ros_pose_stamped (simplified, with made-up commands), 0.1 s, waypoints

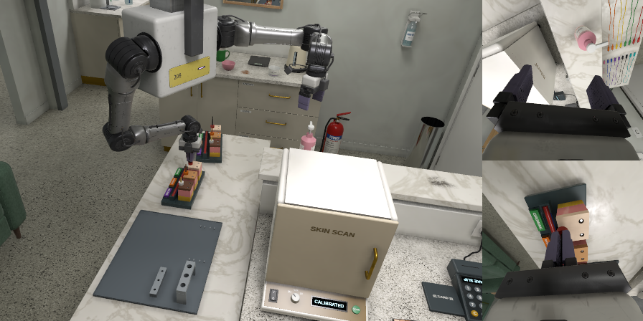R -19 106 131, 0 1 -100, 87 49 0, 5. L 485 209 559, 0 0 -100, 0 100 0, 94. Base. Camera 1034 -961 1134, -48 68 -56, 78 62 7
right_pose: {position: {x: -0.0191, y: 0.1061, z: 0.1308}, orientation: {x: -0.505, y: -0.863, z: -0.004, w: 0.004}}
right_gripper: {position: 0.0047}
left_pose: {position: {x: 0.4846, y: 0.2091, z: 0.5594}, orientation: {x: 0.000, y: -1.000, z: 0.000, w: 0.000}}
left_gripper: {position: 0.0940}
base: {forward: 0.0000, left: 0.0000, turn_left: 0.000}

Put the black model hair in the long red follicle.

right_pose: {position: {x: -0.0191, y: 0.1061, z: 0.1338}, orientation: {x: -0.505, y: -0.863, z: 0.001, w: 0.007}}
right_gripper: {position: 0.0004}
left_pose: {position: {x: 0.4846, y: 0.2092, z: 0.5599}, orientation: {x: 0.000, y: -1.000, z: 0.000, w: 0.000}}
base: {forward: 0.0000, left: -0.0001, turn_left: 0.000}
